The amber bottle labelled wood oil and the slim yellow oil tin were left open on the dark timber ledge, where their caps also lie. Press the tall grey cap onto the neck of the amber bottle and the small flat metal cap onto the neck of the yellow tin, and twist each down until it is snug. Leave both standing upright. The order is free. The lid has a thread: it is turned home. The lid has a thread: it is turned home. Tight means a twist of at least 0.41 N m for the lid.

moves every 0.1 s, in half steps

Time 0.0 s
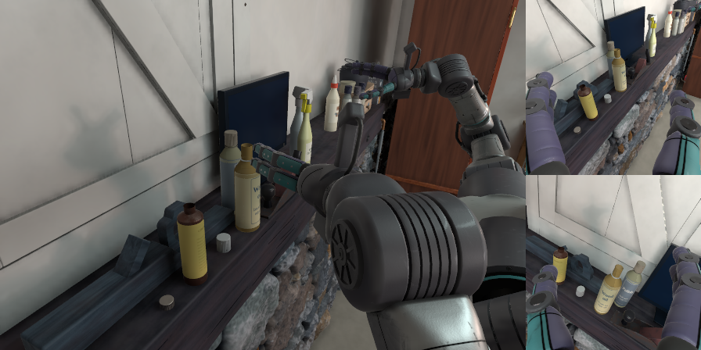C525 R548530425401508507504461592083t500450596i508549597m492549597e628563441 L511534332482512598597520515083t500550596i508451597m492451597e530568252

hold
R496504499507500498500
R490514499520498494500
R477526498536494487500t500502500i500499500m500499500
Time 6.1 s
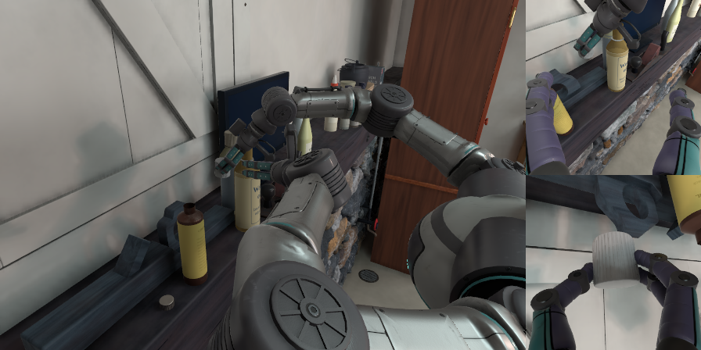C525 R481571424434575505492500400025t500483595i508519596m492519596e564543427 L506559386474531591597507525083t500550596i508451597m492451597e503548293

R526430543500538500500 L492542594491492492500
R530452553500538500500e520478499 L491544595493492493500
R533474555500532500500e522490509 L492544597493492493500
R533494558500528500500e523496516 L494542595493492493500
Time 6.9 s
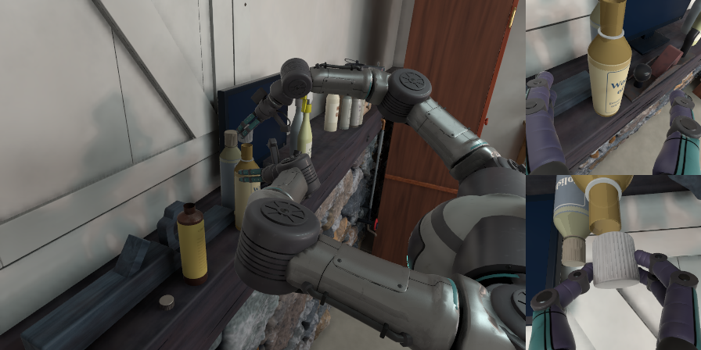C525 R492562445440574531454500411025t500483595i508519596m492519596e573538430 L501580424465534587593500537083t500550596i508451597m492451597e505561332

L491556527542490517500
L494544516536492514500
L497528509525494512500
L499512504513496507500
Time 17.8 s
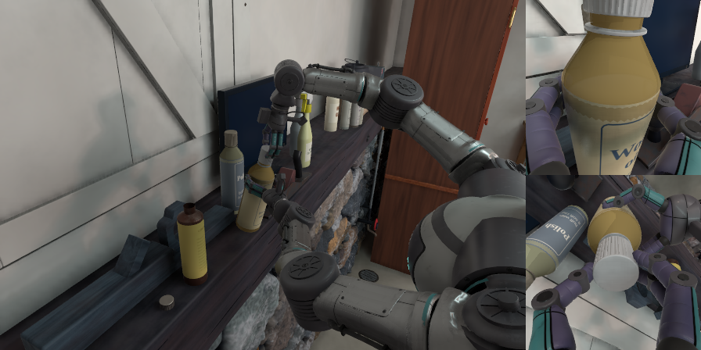C525 R504571438477597512522517404024t500483595i508519596m492518596e568540428 L500591440458484589589515544055t500531596i508464597m492465597e519589347

R499506499475602512500
R500506500475602512500
R500504500475602512500e499500501
R497504500475602512500
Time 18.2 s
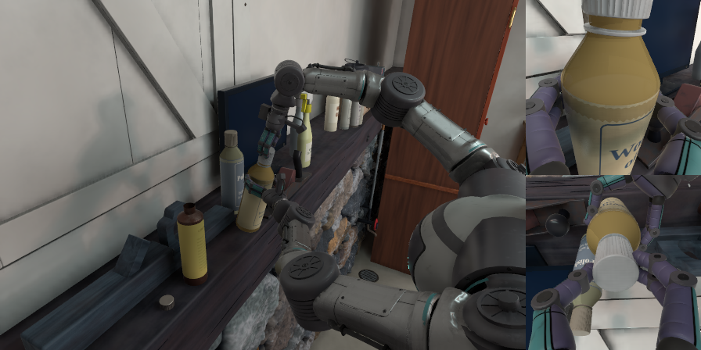C525 R504571438477597512448498415024t500483595i508519596m492518596e568539427 L500591440458484589589515544055t500531596i508464597m492464597e519589347

R497504500475602512500
R499504501475602512500 Lt500469491i500528496m500528496
R500504500475602512500
R499504499475602512500e500498497
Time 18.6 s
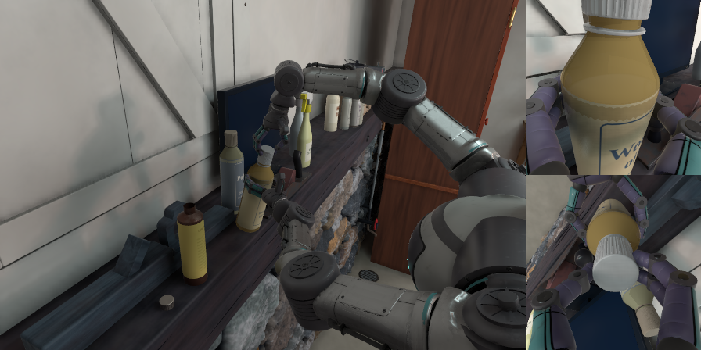C525 R504571438477597512405480476024t500483595i508519596m492518596e569537426 L500591440458484589589515544056t500531596i508464597m492464597e520589347

R497504500475602512500
R499504501475602512500
R499504501478602512500
R499504501476602514500e500496497
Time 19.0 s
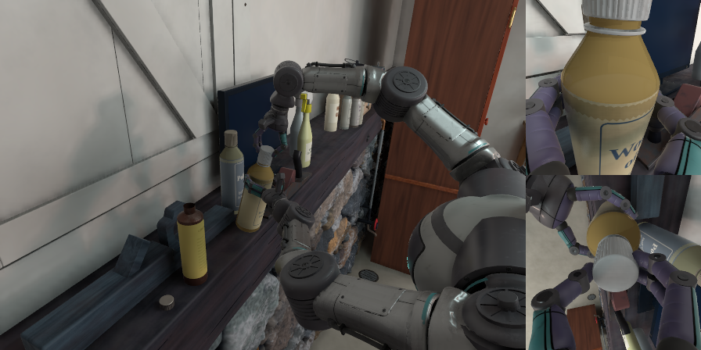C525 R504572438477597512419474552024t500483595i508518596m492518596e568536425 L500591440458484589589515544056t500531596i508464597m492464597e520589347

R499504501475604512500
R499504501475604512500
R497504500476600514500
R500504500478592512500
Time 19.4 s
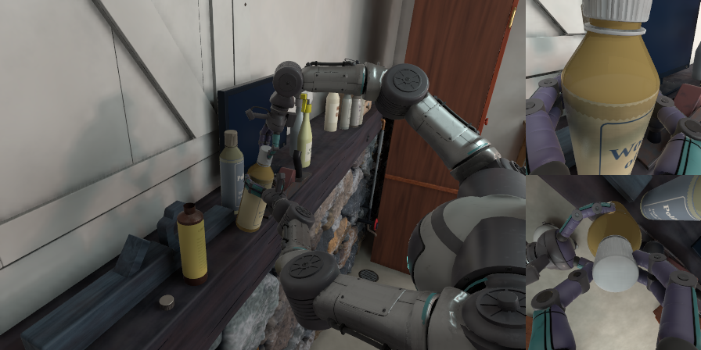C525 R504572438477597512480483596024t500483595i508518596m492518596e568535423 L500591440458484590589515544056t500531596i508464597m492464597e520589347

R500504500481582509500e499498499
R499504501485564508500
R499504501489544506500
R499504501494524503500
